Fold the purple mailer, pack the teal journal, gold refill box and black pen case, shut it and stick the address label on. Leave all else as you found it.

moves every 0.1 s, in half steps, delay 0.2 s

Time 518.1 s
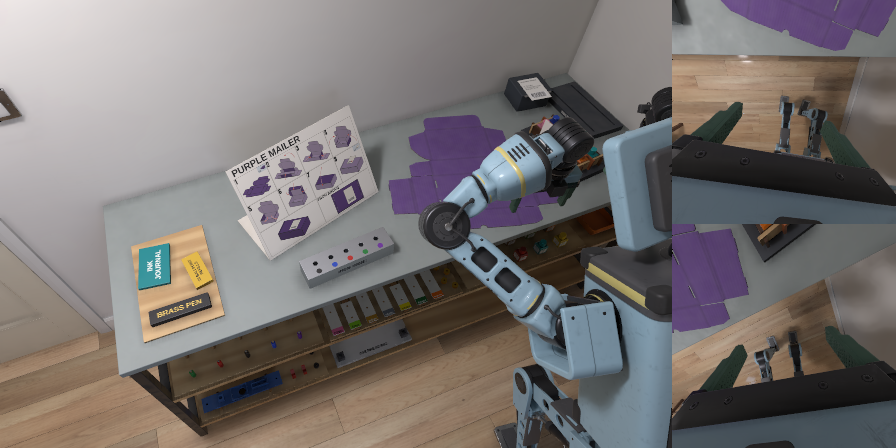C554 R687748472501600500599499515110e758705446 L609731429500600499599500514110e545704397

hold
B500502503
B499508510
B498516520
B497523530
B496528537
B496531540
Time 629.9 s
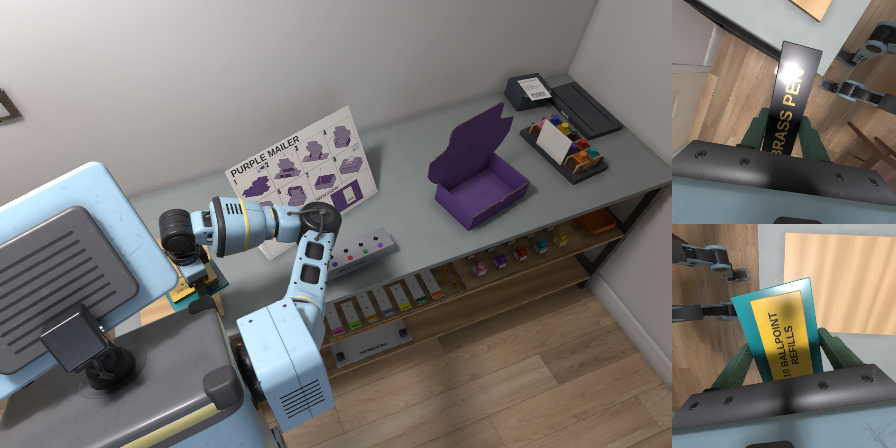C554 R401756389492599493440501580089e478722409 L322771354508599506560500420041e276728287

B499488500
B499486500
B499485500
B499484499
B498483499
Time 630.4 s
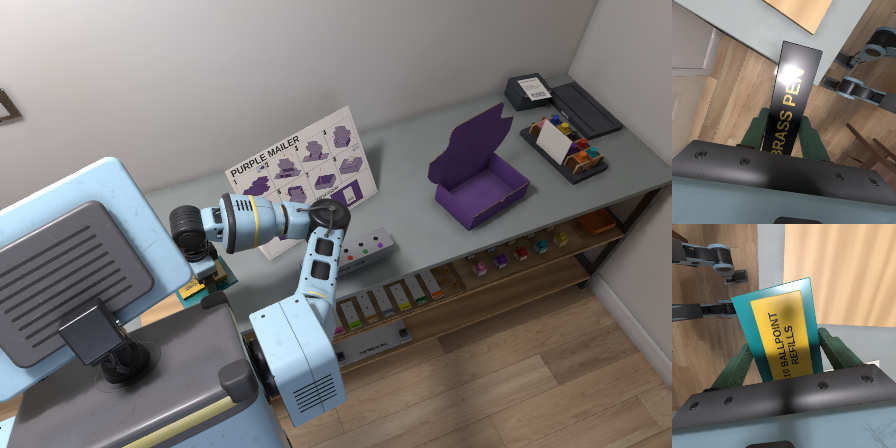C554 R406755391492599493440501580089e483722411 L327771356508599506560500420041e281728290

B498482500
B499480500
B499479500
B498478500
B498476500
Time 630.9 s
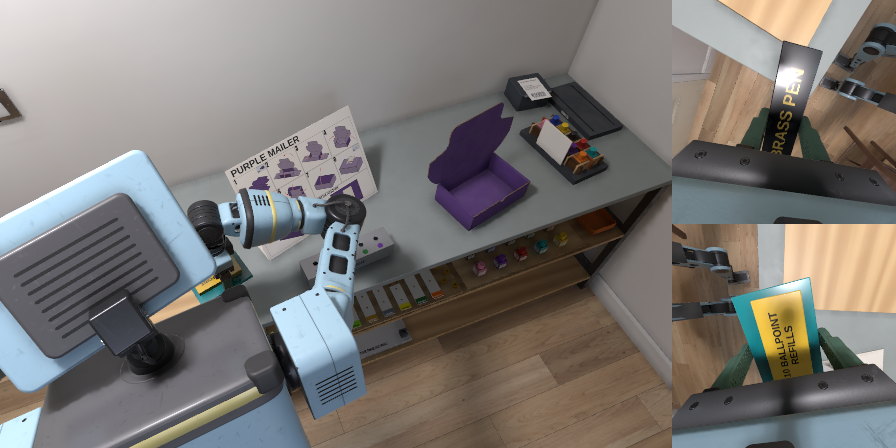C554 R416755395492599493440501580089e493722414 L337771360508599506559500420041e290728293

B498475500
B498474500
B498473499
B498472499
B498471500
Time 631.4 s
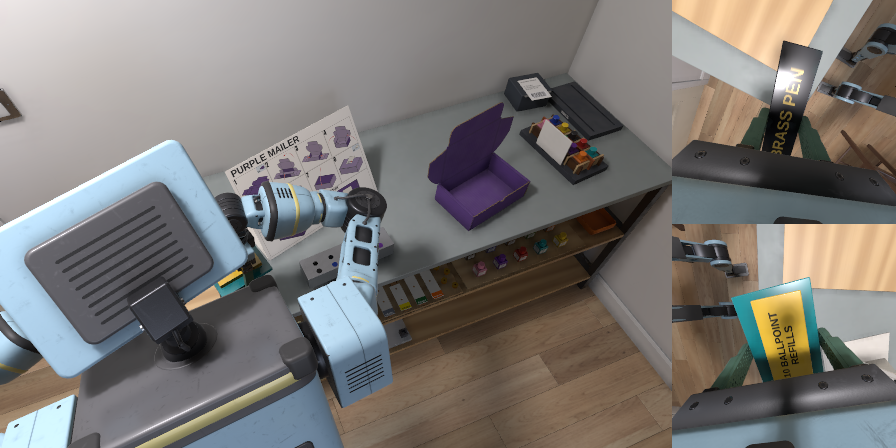C554 R428756400492599493440501580089e505722419 L349771365508599506559500420041e302728298

B498470500
B498469500
B497468500
B497467500
B497466499
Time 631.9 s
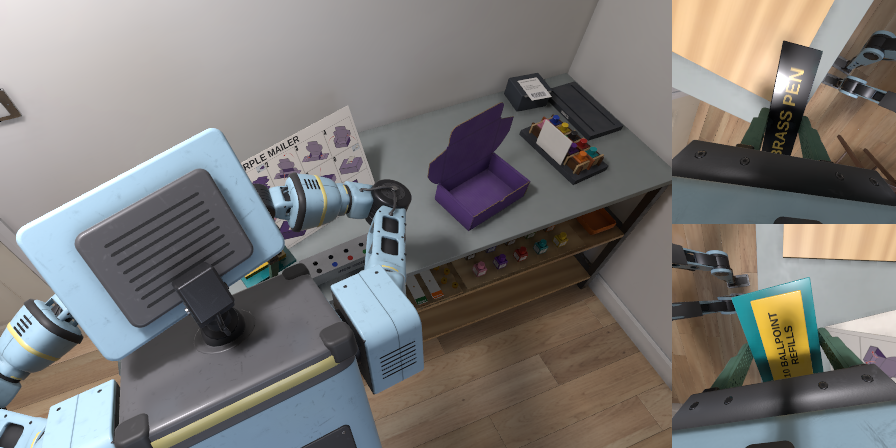C554 R443756406492599493441501580089e520722425 L364771371508599506559500420041e317728305

B498465499
B498464500
B497464500
B497464500
B497463499
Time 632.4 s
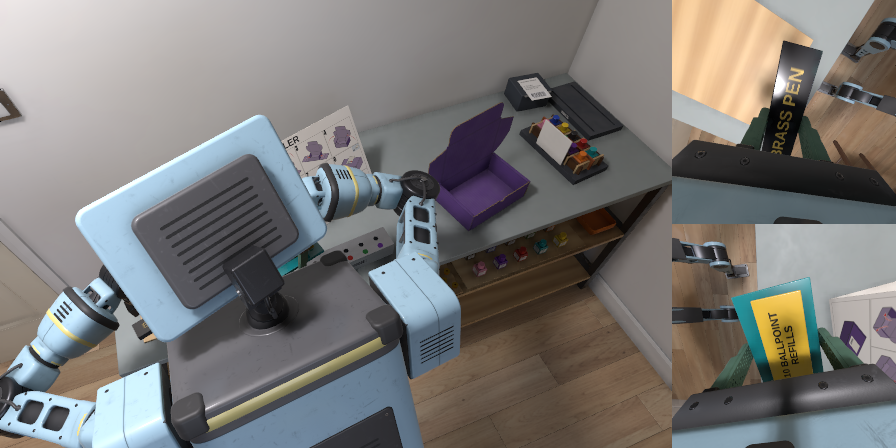C554 R460756413492599493441501580089e537722432 L381771378508599506559500419041e334728312

B497462499
B497461500
B497460500
B497460500
B497460499
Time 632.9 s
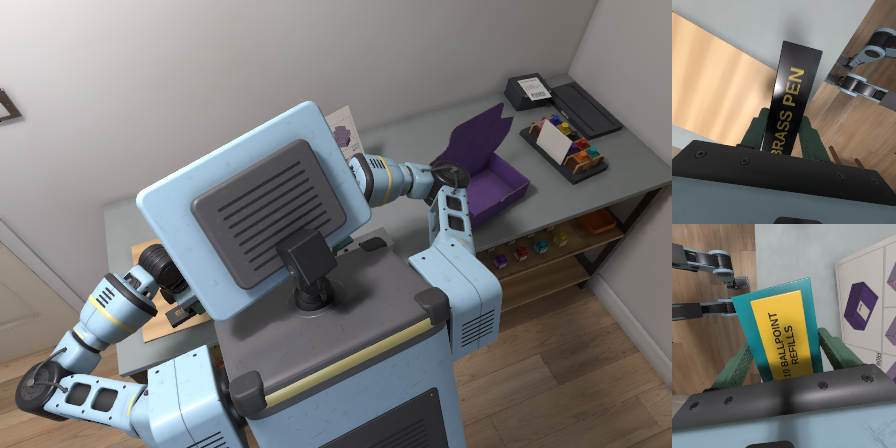C554 R479756420492599493441501581089e556722439 L400771386508599506559500419041e353728319

B497460499
B497460499
B497459500
B497459500
B497458500
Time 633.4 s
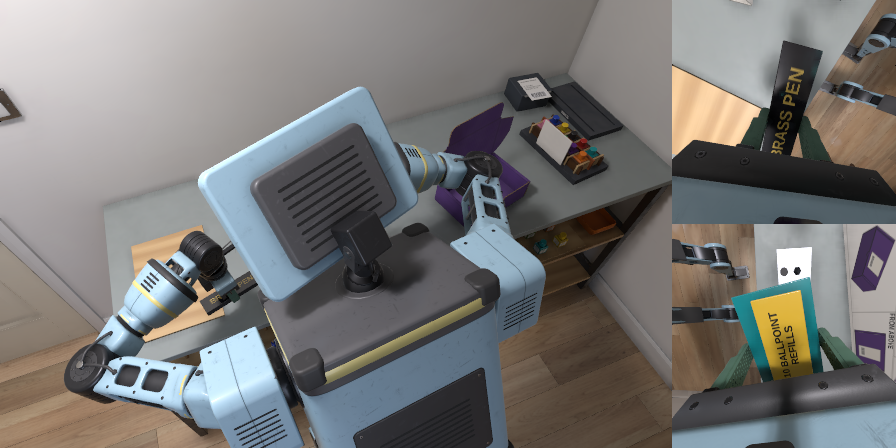C554 R500756428492599493441501581089e577722447 L421771394508600506559500419041e374728328

B497458500
B497458500
B497459499
B497459499
B497459499
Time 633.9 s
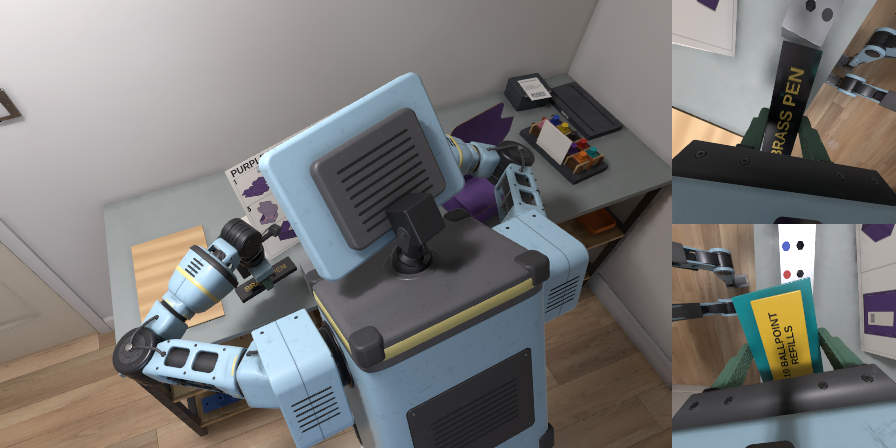C554 R521756437492599493441501581089e598722456 L442771402508600506559500419041e395728336

B497459500
B497459500
B497459500
B497459499
B497459499
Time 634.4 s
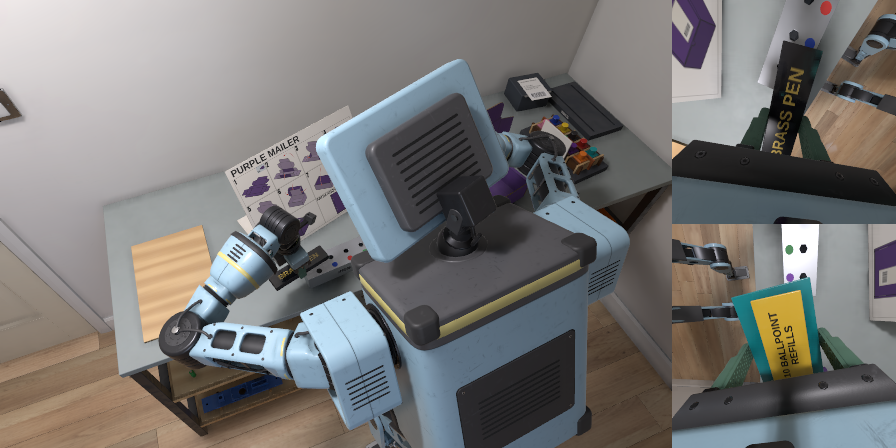C554 R542756445492599493441501581089e619722464 L463771411508600506559500419041e416728345

B497460500
B497461500
B497461500
B497461499
B497462499
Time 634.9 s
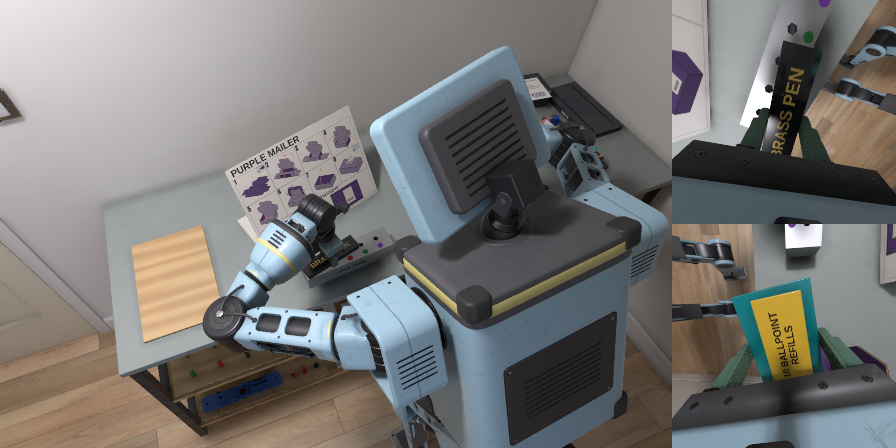C554 R563756453492599493441501581089e640722472 L483771419508600506559500419041e436728353

B497463500
B497463500
B497464500
B497465499
B498465499
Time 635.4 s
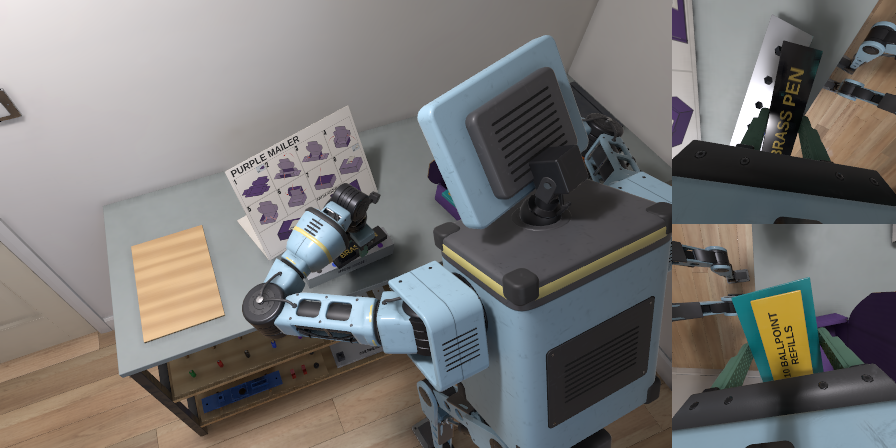C554 R582756461492599493441501581089e659722479 L502771426508599506558500419041e455728361

B498466500
B498467500
B497468500
B497469500
B498470500
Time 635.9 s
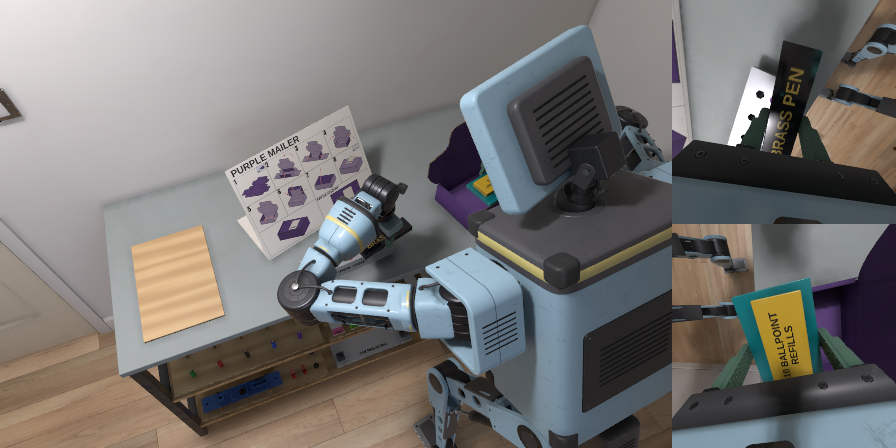C554 R600756468492599493442501581089e677722486 L520771434508600506558500419041e473728368

B498471499
B498472499
B498474500
B498475500
B498476500
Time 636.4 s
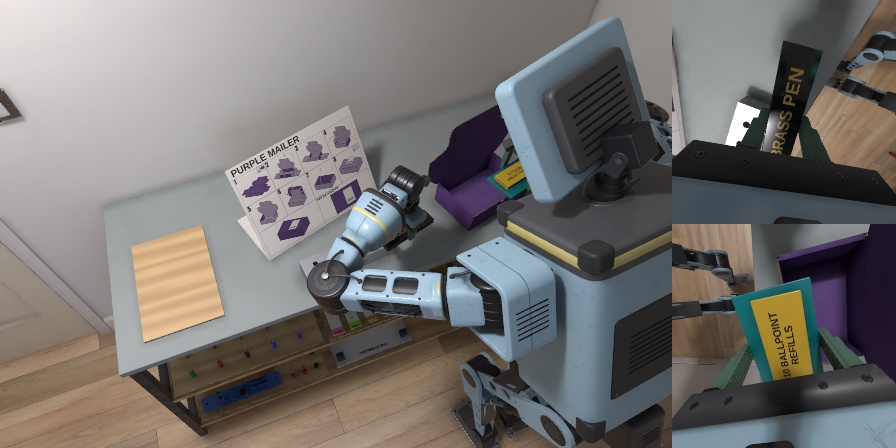C554 R615756473492599493442501581089e692722492 L535771440508600506558500419041e488728374

B498476500
B498477500
B499479499
B499481499
B499482500
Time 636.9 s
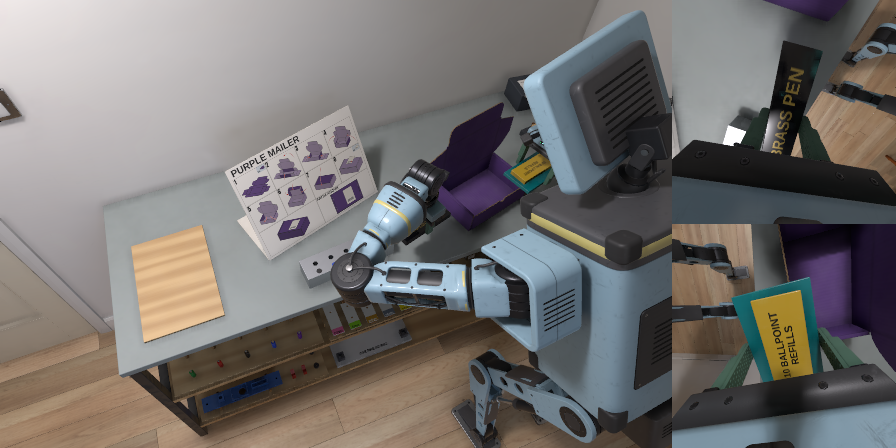C554 R627756478492599493442501581089e704722496 L548771444508600506558500419041e500728378

B498483500
B499484500
B499485500
B499487500
B499489500
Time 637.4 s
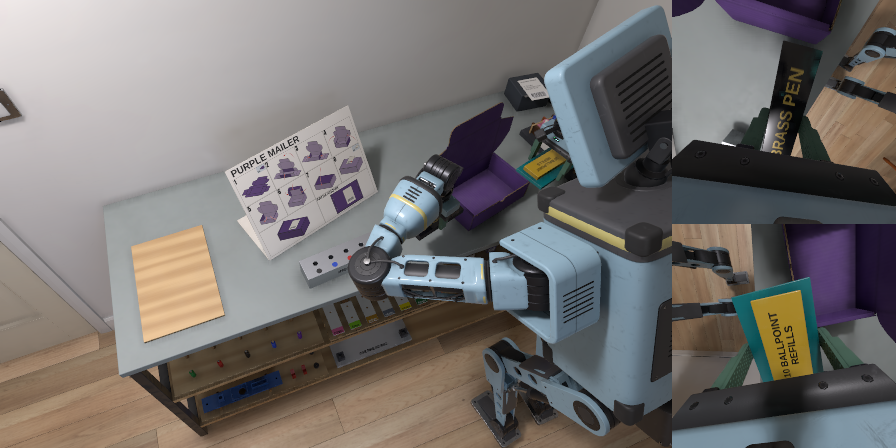C554 R636755481492599493442501581089e714722500 L557771448508600506558500419041e509728382

B499490500
B499491500
B500492500
B500494500
B500495500
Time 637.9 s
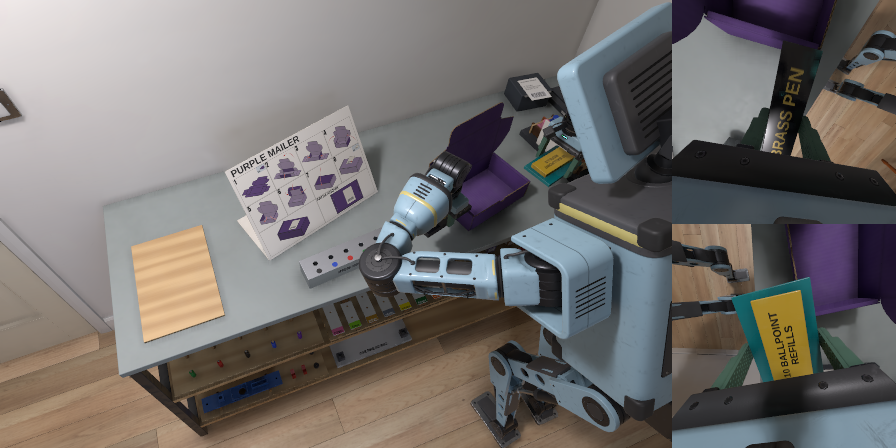C554 R642756484492599493442501581089e719722502 L562771450508600506558500419041e515728384

hold
B499498500
hold
hold
hold
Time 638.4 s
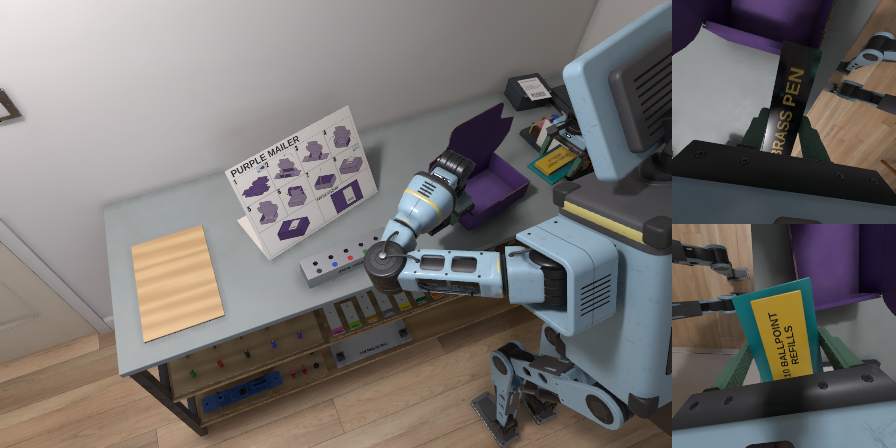C554 R644756485492599493442501581089e722722503 L565771451508600506558500419041e517728385

hold
R459500504
R421500508
R402504509500502500500
R402508509
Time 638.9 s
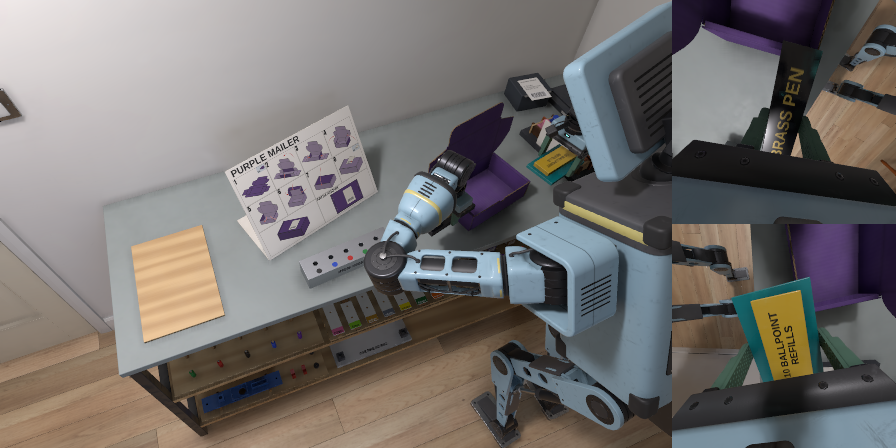C554 R641756485492599493442501581089e719722503 L565771451508600506558500419041e517728385

R406514508502502501500
R409522509
R409530511
R415540509501502502500
R436560509
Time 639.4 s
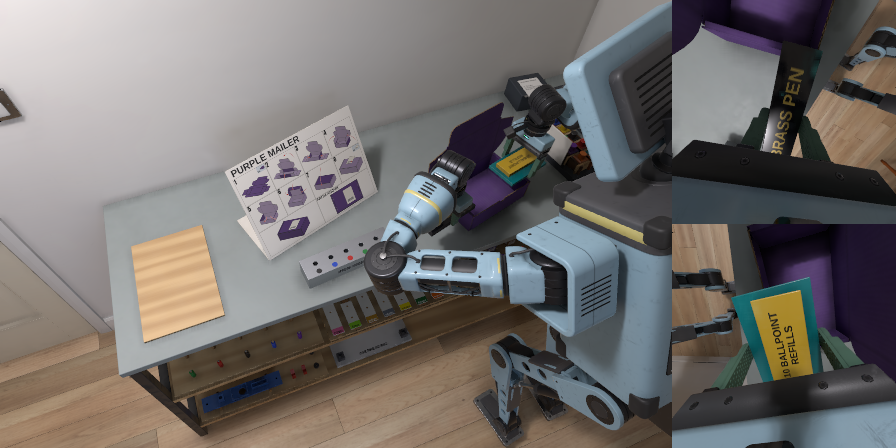C554 R616759487492599494443501582089e694722502 L565771451508600506558500419041e517728385

R459578510e472528484
R480590510e488534487
R492594509
R497598505
R499592502
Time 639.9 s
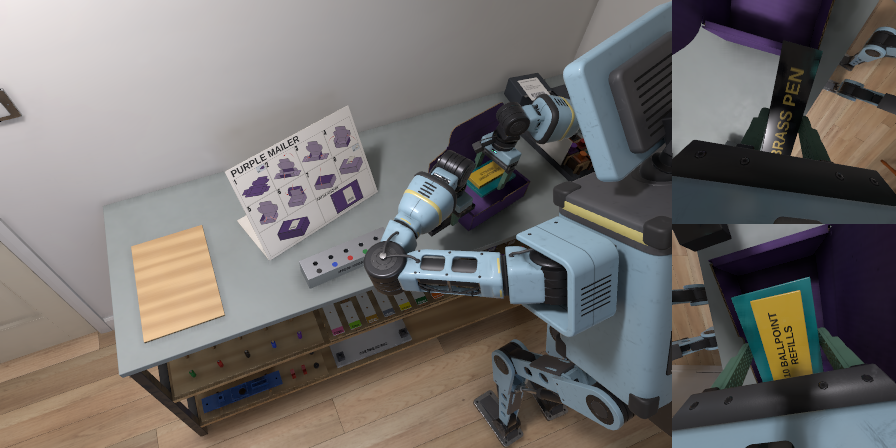C554 R601776489492599494443500582089e682728497 L565771451508600506558500419041e517728385

R501568502
R501538502502500499515
R500516500
R500506500500500500500
hold
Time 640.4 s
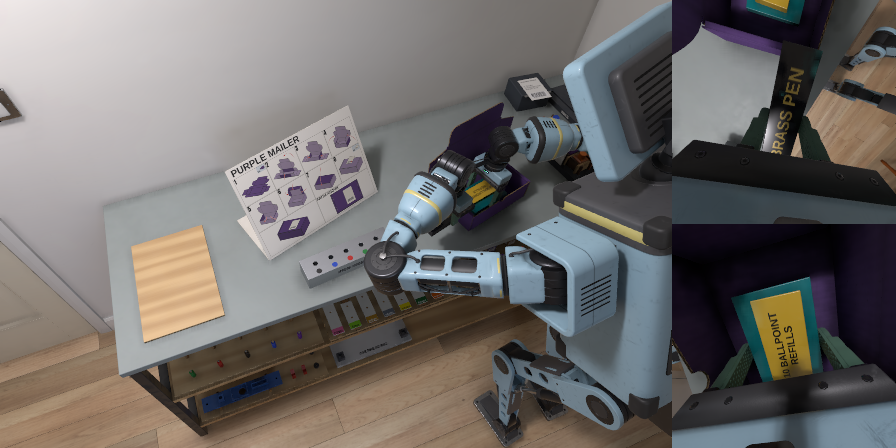C554 R600796490492599494443500582095e682738494 L565771451508600506558500419041e517728385

hold
hold
R500494500
R499468498
R501438498
R503422497e503460516
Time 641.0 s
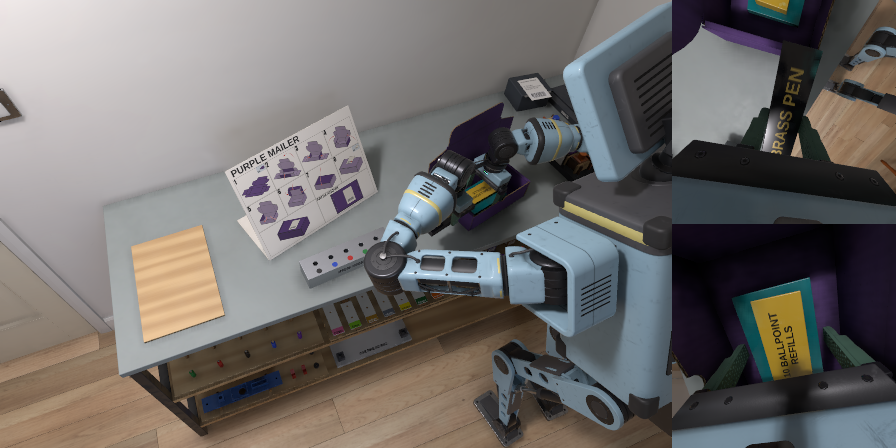C554 R600797490492599494443500582104e682738494 L565771451508599506558500419041e517728385

R505422494
R506424492
R512424492498500501486 L506500505
R536424508494500506500 L530500530
R561426529491500513476 L556498558
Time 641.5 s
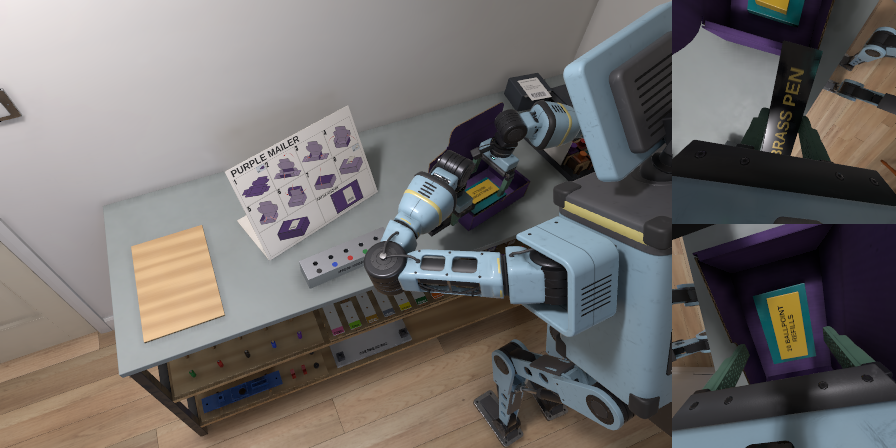C554 R601778489491599494443500582104e683729497 L565771451508599506558500419041e517728385

R576428542488500516500 L570500571500502500500
R576428542486500517485 L570500572
R573428540488500514500e590478514 L568502571
R570430545488500514485e584476508 L567504569
R564434560488500516500 L570506571502502499500
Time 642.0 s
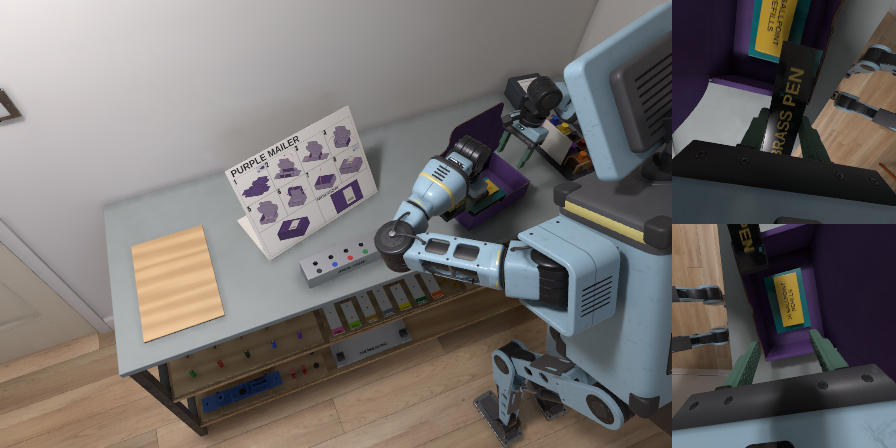C554 R616758496480597486444500583062e702724503 L578771465509599505557499418041e525732404

R552446574488500516497 L568508571
R525470589486500517500 L565520568
R498492601486500517500 L555532565
R477510603488500514500 L531558545
R467518596490502514500 L505578524e517526501
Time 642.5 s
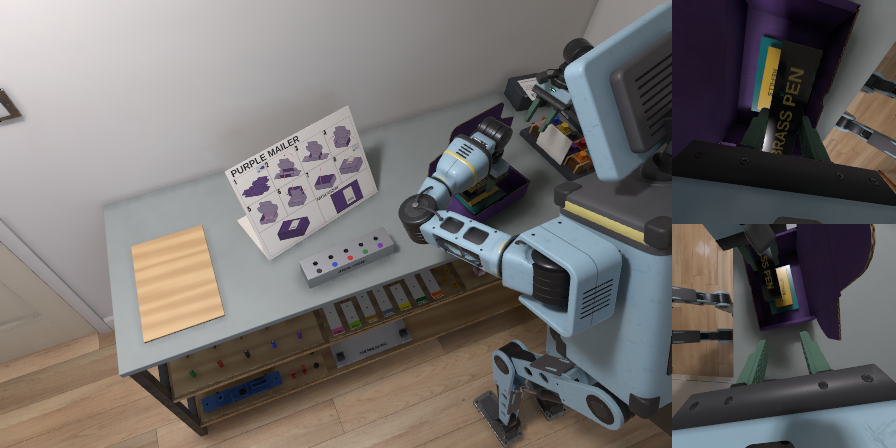C554 R631742514466591476444501583044e717720503 L597774484509599505557499418041e542734425

R475514560495502510500 L494568506
R488506522 L496542499502500499519
L499518498
hold
L498502501
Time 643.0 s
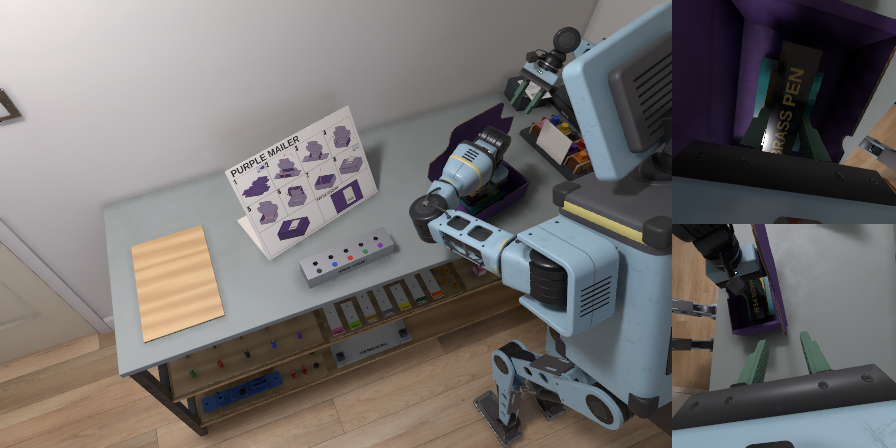C554 R626745533457585468444502583044e707719504 L600789490509599506557500418048e547739427

hold
hold
L500496500
L501468498
L503436495
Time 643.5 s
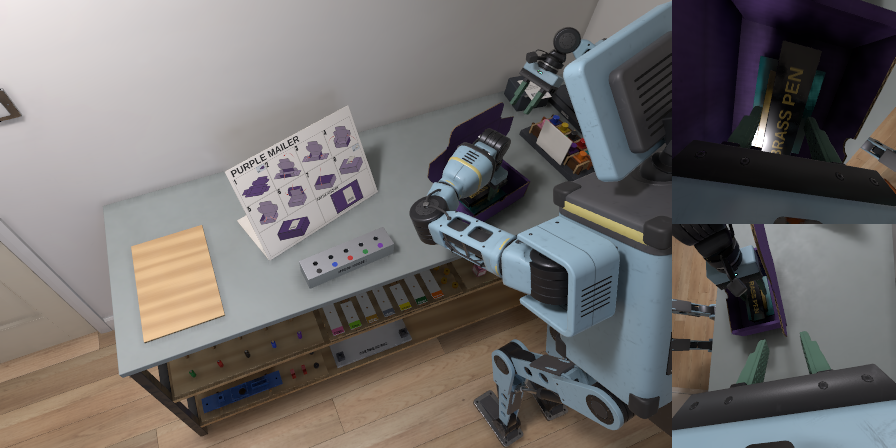C554 R626745533457585469444502583044e707719504 L600790490509599506557500418060e547740427

L506420492
L506420486500500500497
L482422470506500492500
L452426452511500482496
L434430443513498475500
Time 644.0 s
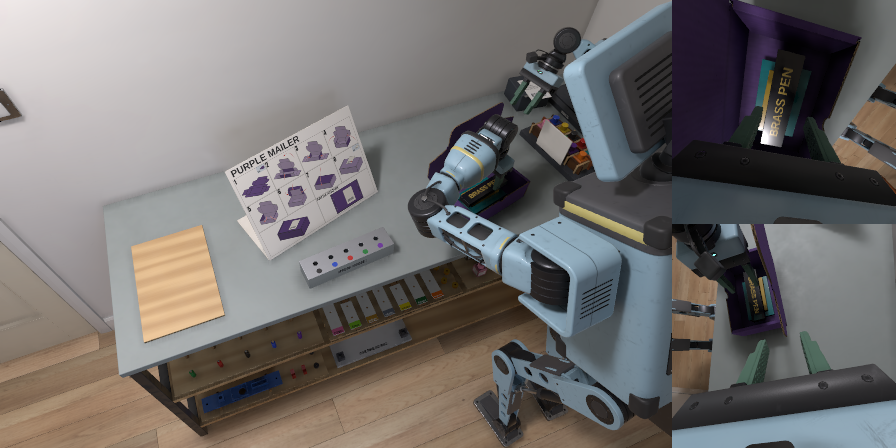C554 R626745533457585469444502583044e707719504 L601774488509599507557500418057e546734428

L432430441515498474496e418488404
L432430443515500474500e424484396
L429432446515500474496
L418440458515500474500
L408450474515500474500
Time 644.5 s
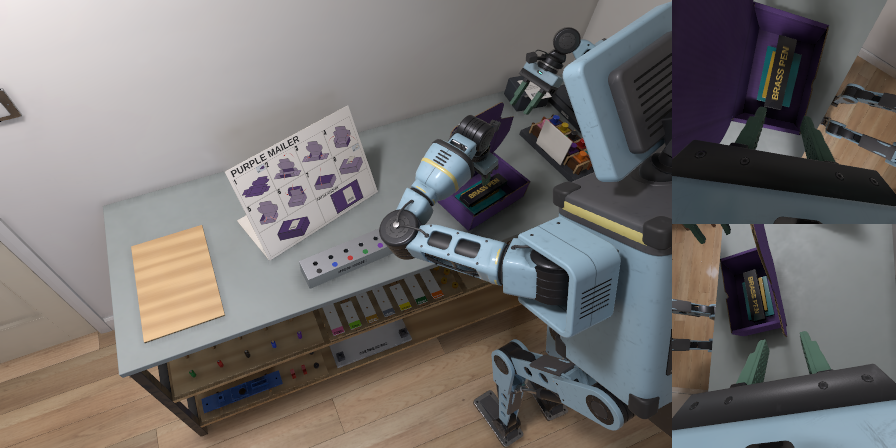C554 R626745533457585469444502583044e707720504 L585754474528594520558500418049e526730407

L403470503515500474500
L401494533516498476500
L406514554516498476500
L413524562516498476500
L444518542510500484500
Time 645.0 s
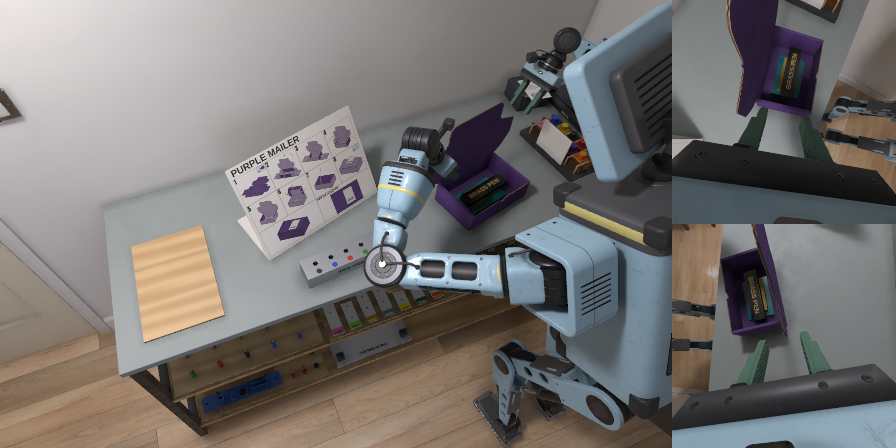C554 R626745533457585469444502583044e707720504 L561744471549581533558498418045e517729384

L480508517
hold
L504500499501498502500
hold
hold
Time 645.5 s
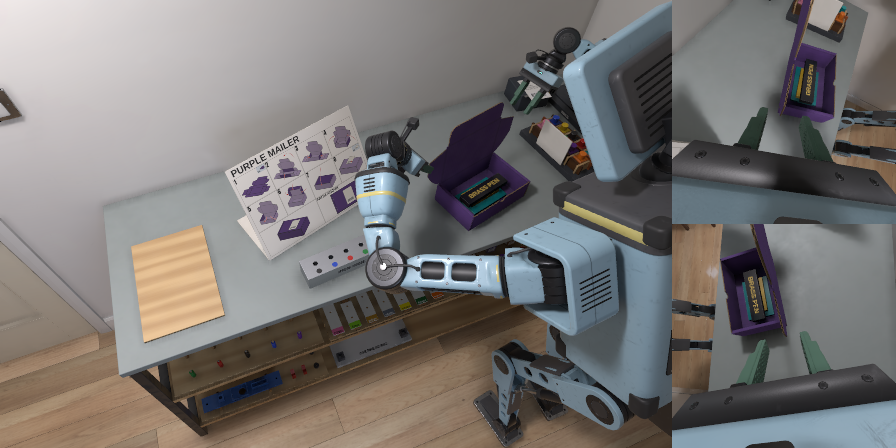C554 R626745533457585469444502583044e707720504 L549747480558572539558498418045e519733386

R488528489500496500500 L519522513
R475554480 L537546526
R468568476500496500500e489530493 L547558531
R468560478 L542552529
R481538485 L526532515
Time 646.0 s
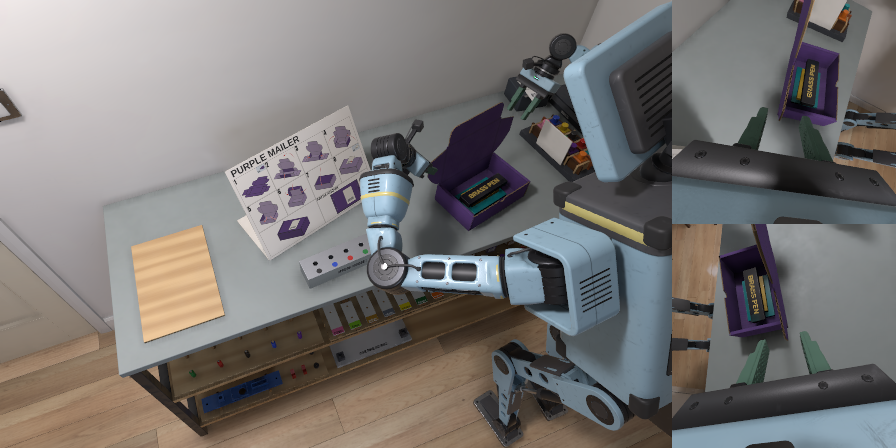C554 R623751531458585468443502582044e706723503 L553752482557572539558498419045e520735388

L507510504
L500498500
R502500499500500500460 L500500500500500500460
R502500499500500500460 L500500500500500500460
R501500502500502500460 L500500500500500500462
